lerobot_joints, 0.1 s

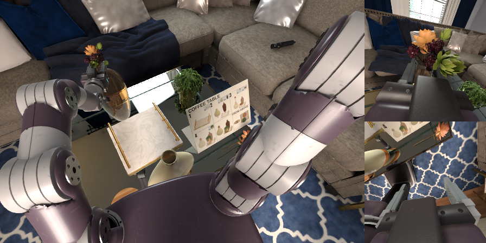R joints 57 2 9 132 0 37 -57, 203 -409 430, 0 0 -100, 0 -100 0, 94. L joints -2 37 35 75 -7 -53 4, 717 149 454, 99 -12 -8, -13 -99 0, 44. Torso joints 578. Base. Camera 11 -21 979, 51 -16 -85, -30 -95 0
{"right_j1.pos": 57.5, "right_j2.pos": 2.1, "right_j3.pos": 8.9, "right_j4.pos": 131.8, "right_j5.pos": 0.0, "right_j6.pos": 37.3, "right_j7.pos": -57.4, "right_grip.pos": 100, "left_j1.pos": -1.5, "left_j2.pos": 37.2, "left_j3.pos": 35.3, "left_j4.pos": 74.8, "left_j5.pos": -7.1, "left_j6.pos": -53.3, "left_j7.pos": 3.5, "left_grip.pos": 47, "t1.pos": 578.2, "forward.pos": 0.0, "left.pos": 0.0, "turn_left.pos": 0.0}

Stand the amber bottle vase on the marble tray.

{"right_j1.pos": 57.7, "right_j2.pos": 2.0, "right_j3.pos": 8.9, "right_j4.pos": 131.9, "right_j5.pos": 0.1, "right_j6.pos": 37.1, "right_j7.pos": -57.8, "right_grip.pos": 100, "left_j1.pos": -5.9, "left_j2.pos": 30.3, "left_j3.pos": 39.8, "left_j4.pos": 82.6, "left_j5.pos": -5.5, "left_j6.pos": -59.0, "left_j7.pos": 2.3, "left_grip.pos": 36, "t1.pos": 578.7, "forward.pos": -0.2, "left.pos": -0.2, "turn_left.pos": 0.0}
